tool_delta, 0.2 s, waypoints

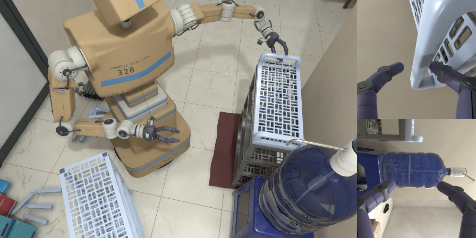R -24 923 524, 99 0 -16, 0 -100 0, 60, tips 0 -38 146, 0 38 146. L 549 883 989, 39 23 -89, -9 97 21, 36, tips 0 27 146, 0 -26 146. Camera 1588, -1 83 55, 100 1 0

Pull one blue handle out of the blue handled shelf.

R500500500500500500501t500500501i500500500 Lt500500500i500499500
